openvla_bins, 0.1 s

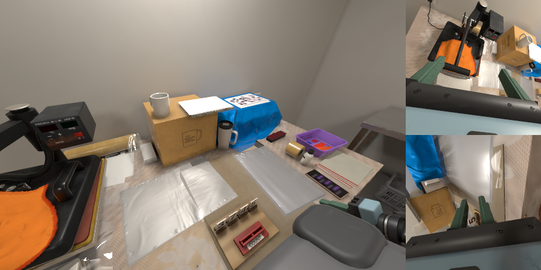R 420 245 461, -36 9 93, 33 94 4, 22. L -472 25 -49, -20 12 97, 86 -44 24, 110. Base. Head -29 34. Camera 573, 0 -83 -56

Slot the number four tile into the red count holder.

123 127 128 134 120 118 52 128 128 128 128 128 128 255 128 128 128 128 128
